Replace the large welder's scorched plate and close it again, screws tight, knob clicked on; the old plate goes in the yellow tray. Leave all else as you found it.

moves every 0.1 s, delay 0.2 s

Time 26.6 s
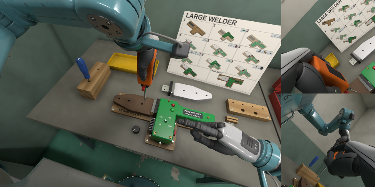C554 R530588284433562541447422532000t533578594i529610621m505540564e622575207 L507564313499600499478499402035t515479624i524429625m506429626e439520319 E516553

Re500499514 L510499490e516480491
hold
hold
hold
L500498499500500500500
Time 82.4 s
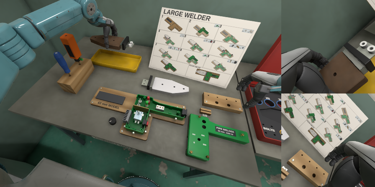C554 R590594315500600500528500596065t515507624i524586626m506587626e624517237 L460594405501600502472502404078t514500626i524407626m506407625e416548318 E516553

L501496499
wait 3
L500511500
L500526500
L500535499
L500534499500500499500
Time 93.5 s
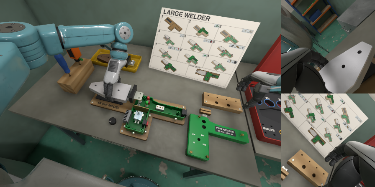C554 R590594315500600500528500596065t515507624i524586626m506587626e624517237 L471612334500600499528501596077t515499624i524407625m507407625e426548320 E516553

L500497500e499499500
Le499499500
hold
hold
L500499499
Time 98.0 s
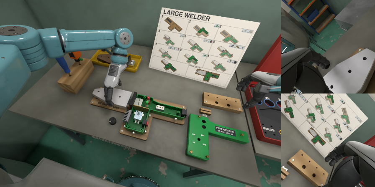C554 R590594316500600500528500596065t515507624i524586626m506587626e624517237 L471611334500600500528500596095t515508624i524398625m507399625e424549320 E516553

hold
Li499500500m500502500
Lt500501500i497499500m499517497
Lt500502499i494497499m498545481
Lt500503499i493497499m499550462
Lt500503499i494498499m501537458
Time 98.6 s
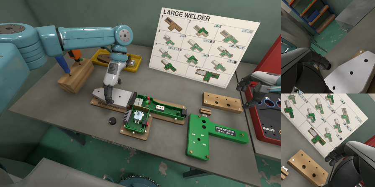C554 R590594316500600500528500596065t515507624i524586626m506587626e624517237 L471611334500600500528500596086t515509624i521397625m505421621e424549320 E516553

Lm501514472
Lm501504488
Lm500501494
Lt500497501i500501500m500500495
L501500506500495500500t500490501i500506501
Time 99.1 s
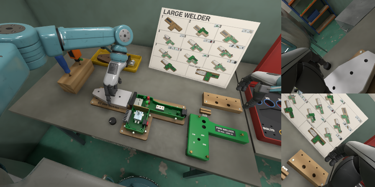C554 R590594316500600500528500596065t515507624i524586626m506587626e624517237 L471611334500600500528500596072t515512623i515395624m506457578e424549320 E516553

L504499516500486500500t500484501i500510501
L505499523500476500500i500510500
L506499527500470500500t500489500i500507499e505499501
L506498528500467500500t500488500i500508499e505499501
L506497528501466500500t500486500i500511500e502500500
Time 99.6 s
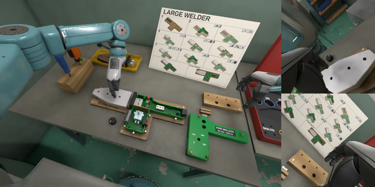C554 R590594315500600500528500596065t515507624i524586626m506587626e624517237 L473610343500600499496501600048t515496624i515409626m506456574e426549321 E516553

L506498526501466500500t500488500i500512500e498501499
L506498525501466500500t500490500i500512500e496501499
L505499524500466500500t500492500i500512500e494501499
L504498523500466500500t500492500i500512500
L504498522500466500500t500498500i500505500
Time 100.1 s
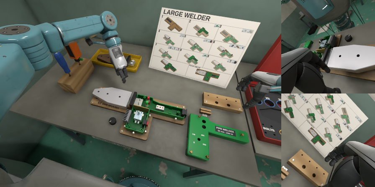C554 R590594316500600500528500596065t515507624i524586626m506587626e624517237 L476609357500600500437500577022t515478625i515426625m506456574e426549321 E516553

L505498522501466500500t501489497i501512497m500500499
L505499521501466500500t500499500i500503500m500500501
L505498521500466500500t500497500i500502500m500500501e484496495
L504498520500466499500t500493499i500506499m500500499e484493496
L504498520501466499500t502476492i503523491m500500497
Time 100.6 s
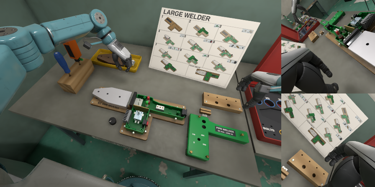C554 R590594316500600500528500596065t515507624i524586626m506587626e624517237 L478608369499600500403500524011t515472624i516436625m506456574e419549319 E516553

L504499519501466500500t500498500i500501500m501500500
L504499519500465500500t499508503i498491503m500500501
L505499519500465500500t499511503i498488504m500500502
L504499518500466500500e501483501
L504499517500466499500e506479503
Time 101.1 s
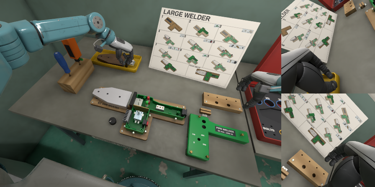C554 R590594316500600500528500596065t515507624i524586626m506587626e624517237 L481608379499600500408499460006t515468624i515438625m506456574e414545318 E516553

L504499517500465499500
L504500516500465500500
L504500516500465500500
L504501515500465500500
L503502515500465500500
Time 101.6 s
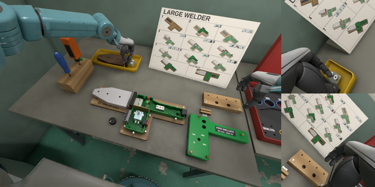C554 R590594316500600500528500596065t515507624i524586626m506587626e624517237 L483608388500600500450499413009t515470624i515436626m506456574e421535320 E516553

L503503513501465500500
L503504511501466500500e533501504
L502506508500470500500
L501508504500477500500
L501507501500486500500
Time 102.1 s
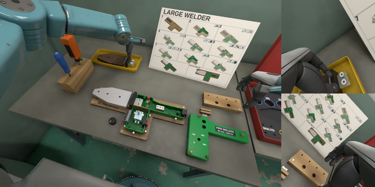C554 R590594316500600500528500596065t515507624i524586626m506587626e623517237 L484609395500600500509500400009t515470624i515436626m506456574e437535322 E516553

L500503500501494500500
L500501500
L500500500500500500500
hold
hold
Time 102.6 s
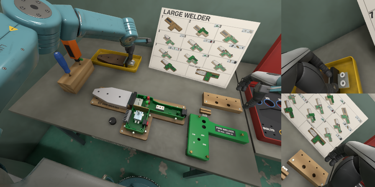C554 R590594316500600500528500596065t515507624i524586626m506587626e624517237 L484611395500600500522500403009t515470624i515436626m506456574e441537322 E516553

L500506500
L500514500
L501519500
L501519500
L500515501e501515500
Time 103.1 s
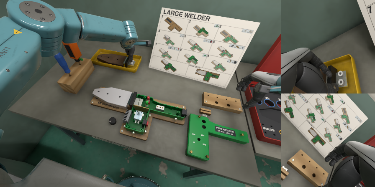C554 R590594316500600500528500596065t515507624i524586626m506587626e624517237 L484616395500600500522500402009t515470624i515436626m506456574e442540322 E516553

L499512500e500512500
L500508500
L502504501
L502502501
L503501501
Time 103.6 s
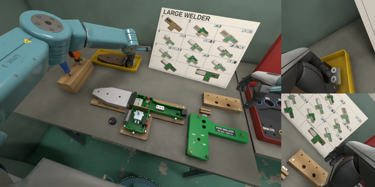C554 R590594316500600500528500596065t515507624i524586626m506587626e624517237 L485622396500600500522500402009t515470624i515437625m506456574e443545322 E516553

L502500500
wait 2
Li500501500
Lt500495500i500505500
hold
Li501506500
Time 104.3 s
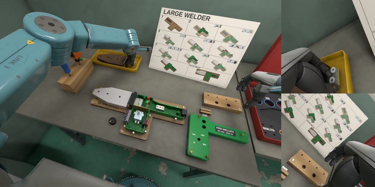C554 R590594316500600500528500596065t515507624i524586626m506587626e624517237 L486622396500600500522500402009t515470624i515437626m506456574e444545322 E516553

Lt500501500i500503500
Lt500497499i501505498m500500499
Lt501494498i501507497m500500497
L500499500t501493498
L500496500t501492498m500500497
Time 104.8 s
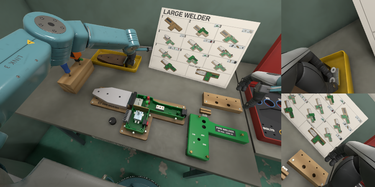C554 R590594316500600500528500596065t515507624i524586626m506587626e624517237 L486622396500600500522500402004t515468624i516442625m506456574e444545322 E516553

L500492500m500500497
L500488500m500500497
L500483500m500500497
L501478500
L500482500t500494498m500500497
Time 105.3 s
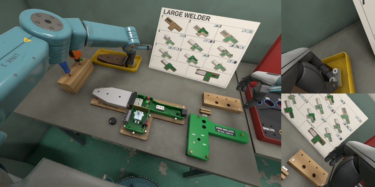C554 R590594316500600500528500596065t515507624i524586626m506587626e624517237 L486618396500600500522500403003t515467624i516441625m506456569e442542322 E516553

L500491501
hold
L500500500m500500498
hold
hold
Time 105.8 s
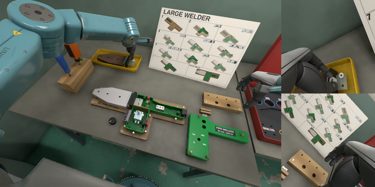C554 R590594316500600500528500596065t515507624i524586626m506587626e624517237 L486612396500600500522500402003t515467624i516441625m507456566e441540322 E516553

L502500490500503500500
L504499473500508500500e479486499
L506497456500515500500e471479498
L508496444499521500500
L509495438499525500500
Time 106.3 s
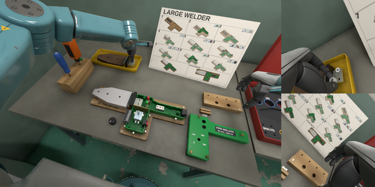C554 R590594316500600500528500596065t515507624i524586626m506587626e624517237 L487611385500600501510501401003t515467624i516441625m507456565e434534322 E516553

L510495436499528500500e468486492
L510495436499530500500e473489492
L510495437499532500500e476492492
L509496439499533500500e480493492
L509497442499533500500e483497493
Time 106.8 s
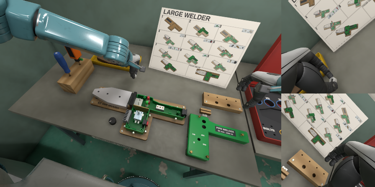C554 R590594315500600500528500596065t515507624i524586626m506587626e624517237 L492608351500600501459500409003t515467624i516441625m507456565e417527318 E516553

L508500449499532500500e482505494
L507504457499531500500
L505508470500525500500
L503514484499517500500
L501512494499509500500
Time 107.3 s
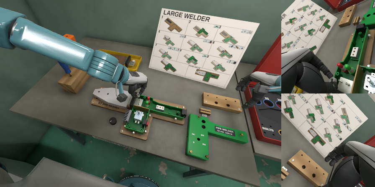C554 R590595316500600500528500596065t515507624i524586626m506587626e624517238 L496610327500600501417500444003t515467624i516441625m507456565e411529316 E516553

L500506498
hold
hold
hold
L500502501
L500503501
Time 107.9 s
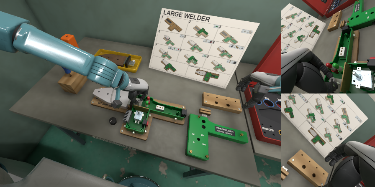C554 R590595316500600500528500596065t515507624i524586626m506587626e623517238 L497613325500600500413500451003t515467624i516441625m507456565e411531316 E516553

L500504500
L500505500
L500506500
L500506500
L500506500
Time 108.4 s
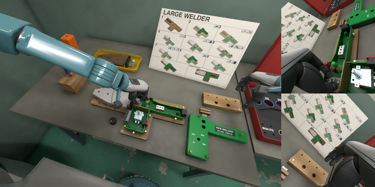C554 R590595316500600500528500596065t515507624i524586626m506587626e624517238 L497616325500600500413500451003t515467624i516441625m507456565e411533316 E516553

L500505500
hold
hold
hold
L500501500t501496499i501504499
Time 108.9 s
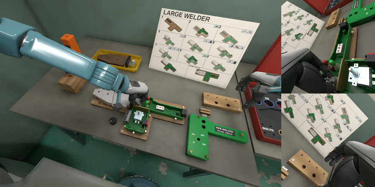C554 R590595316500600500528500596065t515507624i524586626m506587626e623517238 L497618325500600500413500451003t515467624i516441625m507456565e411534317 E516553

Lt500499500i500501500
Lt500501500i500499500
hold
hold
hold
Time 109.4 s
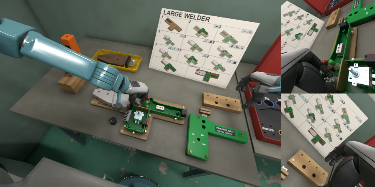C554 R590595316500600500528500596065t515507624i524586626m506587626e623517238 L497618325500600500413500451005t515468624i516440625m507456565e411535317 E516553

L500486500
L499473504e493486496
L497473522500495500500
L495481542500489500500
L494487557500487500500
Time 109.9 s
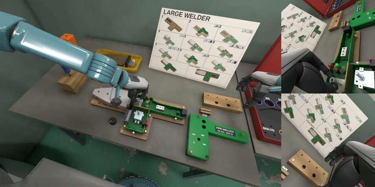C554 R590594315500600500528500596065t515507624i524586626m506587626e624517237 L496608328500600500414500449005t515468624i516440625m507456565e409529315 E516553

L492493564500487500500e507502503
L492497568500488500500e510506505
L491500568501489500500e516505507
L492502568501488500500e522507509
L492503568501488500500e526513510
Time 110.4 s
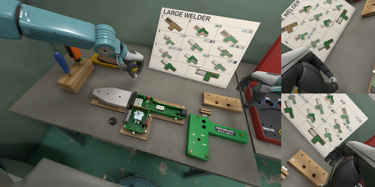C554 R590594316500600500528500596065t515507624i524586626m506587626e624517238 L492605363500600499428500430005t515468624i516440625m507456565e414529317 E516553

L492504567501488500500e530520510
L492506564501488500500e537525510
L494513551501489500500e537526507
L496517536501490501500
L498513519501494501500i499501499
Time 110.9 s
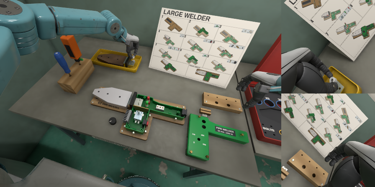C554 R590594316500600500528500596065t515507624i524586626m506587626e624517238 L488608396501600499445500416005t515468624i516440625m507456565e431540322 E516553

hold
L500501501
L500501500
hold
L500502500t500502499i499499500
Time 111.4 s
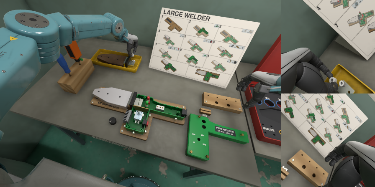C554 R590594316500600500528500596065t515507624i524586626m506587626e624517238 L487611401500600500450500414005t515468624i516440625m507456565e437544322 E516553

L500508500i499498500
L500516499t500502500
L500520499t500500501i500497501m500500502
L500519500t500500501m500501505
L500514501t500500501m500500504
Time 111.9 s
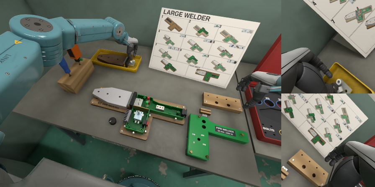C554 R590594316500600500528500596065t515507624i524586626m506587626e624517237 L487617401500600500450500414008t515470624i515438625m507456565e438547322 E516553

L500510500m500500502
L500508499m500500502
Lt500503501
Lm500500502
Lt500501500m500500502
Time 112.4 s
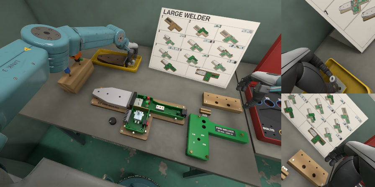C554 R590594316500600500528500596065t515507624i524586626m506587626e624517237 L487622401500600500450500414008t515470625i516436626m507457570e440551322 E516553

Lm500500502
Lm499500502
Lt500497500i500503500m499500503
Lt500494500i500506500
Li500506500
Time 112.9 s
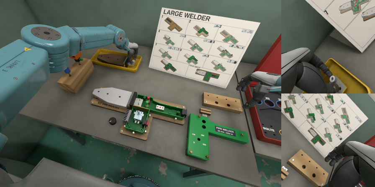C554 R590594316500600500528500596065t515507624i524586626m506587626e624517237 L487622401500600500450500414009t515470625i516437626m506457573e440551322 E516553

Lt500495500i501507500
Lt500497499i501504499
Lt500493498i501508497m500500497
Lt501493497
L500499500t501490497i501509497m500500497
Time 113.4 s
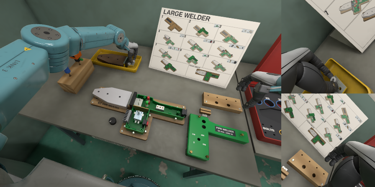C554 R590594316500600500528500596065t515507624i524586626m506587626e624517238 L487622401500600500450500414003t515467625i516442626m506457574e440551322 E516553

L500495500t501491498i501508498m500500497
L500490500
L500487500m500500497
L500482500
L500478500m500500497
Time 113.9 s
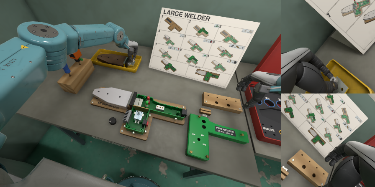C554 R590594316500600500528500596065t515507624i524586626m506587626e624517237 L487618401500600500450500414002t515466625i516442626m506456569e438549322 E516553

L500484500
Lm500500497
hold
L500500500
L500499498
L503498484500501500500e487485500
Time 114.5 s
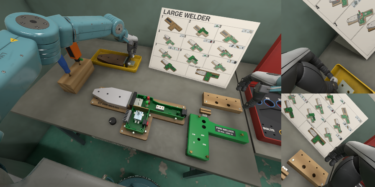C554 R590594316500600500528500596065t515507624i524586626m506587626e624517237 L487612401500600500450500414003t515466625i516442626m506456565e436545322 E516553

L506498466500503500500e475473498
L507498448500505500500e467471495
L508497437499507500500e464479492
L510494432499508500500
L511493432499508500500
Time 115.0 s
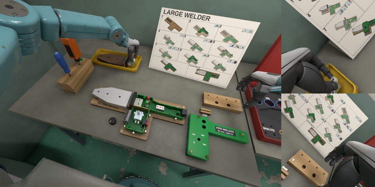C554 R590594315500600500528500596065t515507624i524586626m506587626e624517237 L490611384500600501445500417002t515466625i516442626m506456565e423534320 E516553

L511495432499509500500
L510495432499510500500
L510497433499511500500e488497495
L510500437499511500500e495500498
L508509453499510500500e500507501
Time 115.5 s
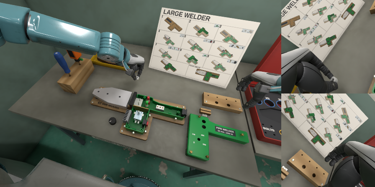C554 R590594316500600500528500596065t515507624i524586626m506587626e624517237 L495608348500600501432500427002t515466625i516442626m506456565e412531316 E516553

L504517473499507500500e502512502
L502513488499504500500
L501504495500502500500
hold
L500500501
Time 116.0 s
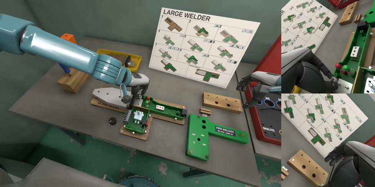C554 R590594316500600500528500596065t515507624i524586626m506587626e624517238 L498613330500600500423500436002t515466625i516442626m506456565e412534317 E516553

hold
hold
L500502501
L500504501
L500505501
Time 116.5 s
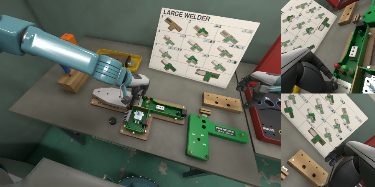C554 R590594316500600500528500596065t515507624i524586626m506587626e624517238 L498613330500600500423500437002t515466625i516442626m506456565e412534317 E516553

L500505500
L500506500
L500506500
L500506500
L500505500
